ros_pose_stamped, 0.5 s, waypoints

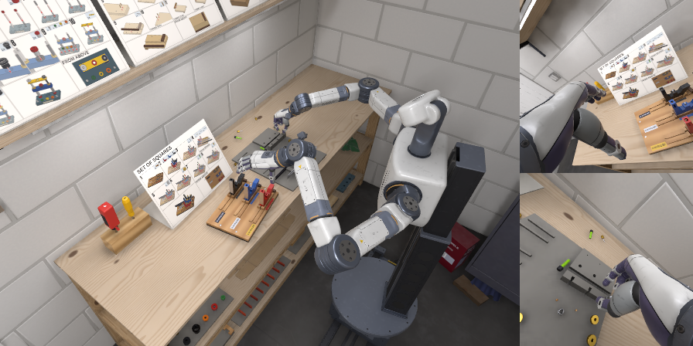R 665 -311 103, 1 0 -100, 97 -24 1, 12, tips 15 28 124, 15 66 126, 7 43 74, -10 40 66, -21 39 60. L 559 279 362, 26 0 -97, -97 0 -26, 96, tips 15 12 123, 21 -106 124, 4 -106 125, -13 -107 122, -28 -104 102. Base. Camera 216 1123 1253, 26 -67 -70, -93 -36 -1
right_pose: {position: {x: 0.6645, y: -0.3109, z: 0.1029}, orientation: {x: 0.789, y: 0.615, z: 0.003, w: 0.004}}
right_gripper: {position: 0.0115}
right_thumb: {thumb_x: 0.0148, thumb_y: 0.0280, thumb_z: 0.1243}
right_index: {index_x: 0.0154, index_y: 0.0655, index_z: 0.1256}
right_middle: {middle_x: 0.0066, middle_y: 0.0435, middle_z: 0.0742}
right_ring: {ring_x: -0.0097, ring_y: 0.0400, ring_z: 0.0659}
right_little: {little_x: -0.0209, little_y: 0.0387, little_z: 0.0599}
left_pose: {position: {x: 0.5591, y: 0.2791, z: 0.3620}, orientation: {x: -0.700, y: 0.702, z: -0.091, w: 0.093}}
left_gripper: {position: 0.0960}
left_thumb: {thumb_x: 0.0151, thumb_y: 0.0120, thumb_z: 0.1231}
left_index: {index_x: 0.0211, index_y: -0.1057, index_z: 0.1242}
left_middle: {middle_x: 0.0040, middle_y: -0.1063, middle_z: 0.1253}
left_ring: {ring_x: -0.0126, ring_y: -0.1069, ring_z: 0.1216}
left_little: {little_x: -0.0282, little_y: -0.1044, little_z: 0.1022}
base: {forward: 0.0000, left: 0.0000, turn_left: 0.000}

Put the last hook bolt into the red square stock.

right_pose: {position: {x: 0.6652, y: -0.3697, z: 0.0847}, orientation: {x: 0.796, y: 0.605, z: 0.000, w: 0.001}}
right_gripper: {position: 0.0116}
right_thumb: {thumb_x: 0.0150, thumb_y: 0.0285, thumb_z: 0.1250}
right_index: {index_x: 0.0154, index_y: 0.0658, index_z: 0.1256}
right_middle: {middle_x: 0.0066, middle_y: 0.0435, middle_z: 0.0738}
right_ring: {ring_x: -0.0098, ring_y: 0.0400, ring_z: 0.0659}
right_little: {little_x: -0.0207, little_y: 0.0386, little_z: 0.0599}
left_pose: {position: {x: 0.5587, y: 0.2794, z: 0.3620}, orientation: {x: -0.700, y: 0.702, z: -0.091, w: 0.093}}
left_thumb: {thumb_x: 0.0150, thumb_y: 0.0120, thumb_z: 0.1231}
left_middle: {middle_x: 0.0039, middle_y: -0.1062, middle_z: 0.1253}
